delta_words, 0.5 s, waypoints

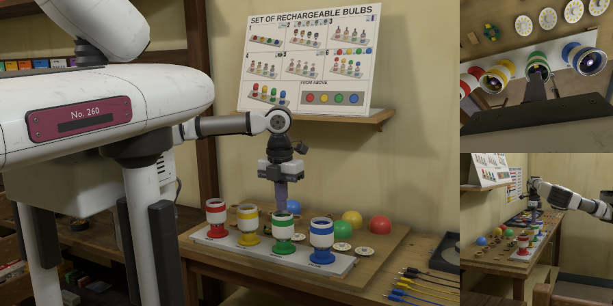R 107 421 1141, -1 100 0, 81 0 -59, 0. Base. Camera 1378, -2 23 97, 100 6 0

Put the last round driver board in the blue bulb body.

R left 15 down 31 away 88 tipaway 0 open 2 B500500500
